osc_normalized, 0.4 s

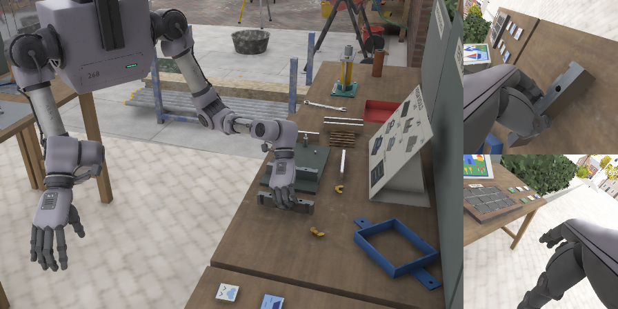R 498 -330 213, 14 2 -99, 73 -68 9, 96, tips 15 -12 123, 26 105 124, 5 106 125, -16 106 122, -40 102 103. L 508 328 49, 21 23 -95, -46 88 11, 17, tips 16 -32 124, 22 -65 125, 5 -64 125, -12 -61 121, -31 -61 109. Base. Camera 1345 -480 890, -70 51 -50, 60 80 -3

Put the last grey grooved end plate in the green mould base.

[0.000, 0.000, 0.000, 0.000, 0.000, 0.000, -1.00, 0.000, 0.000, 0.000, 0.000, 0.000, 0.000, 0.000, 0.000, 0.000, 0.000, 0.000, 0.000, 0.000, 0.000, 0.000, -0.141, 0.229, 0.377, -0.044, -0.024, -0.107, 0.95, 0.000, 0.000, 0.000, 0.000, 0.008, 0.000, 0.000, 0.000, 0.000, 0.001, 0.004, 0.003, 0.000, 0.000, 0.000, 0.000, 0.000, 0.000]
